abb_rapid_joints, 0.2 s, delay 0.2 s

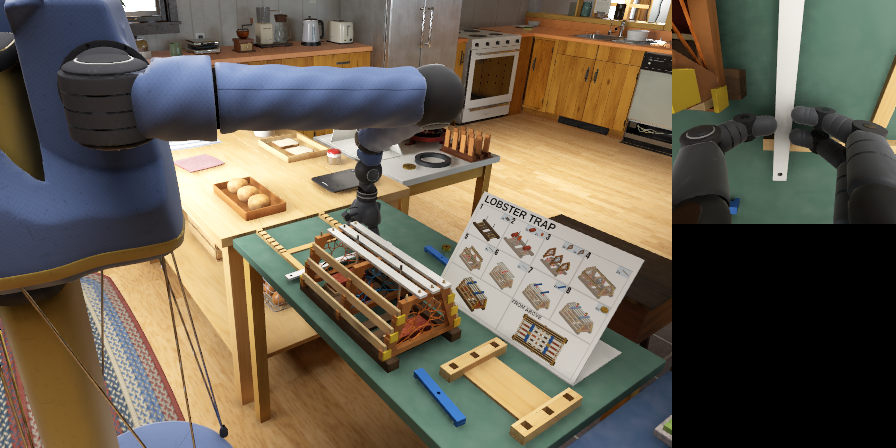R joints 90 9 -118 94 -61 -2 73, 705 83 798, -1 2 -100, -19 98 3, 15, tips 0 -20 159, 15 17 160, -15 17 160. Torso joints 773. Camera 96 -1127 1575, 35 82 -45, 92 -39 1
MoveAbsJ [90.0,8.8,-117.8,93.7,-61.4,-1.7,73.4], vmax, fine, tool0;
g_MoveTo 14.6;
Set_thumb [0.0,-19.6,158.7];
Set_index [15.2,17.4,160.1];
Set_middle [-15.2,17.4,160.0];
Set_torso [773.3];

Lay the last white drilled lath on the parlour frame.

MoveAbsJ [89.4,6.2,-116.8,92.3,-62.3,-1.6,74.7], vmax, fine, tool0;
g_MoveTo 0.0;
Set_thumb [0.0,-14.6,155.7];
Set_index [15.2,12.6,158.0];
Set_middle [-15.2,12.6,157.9];
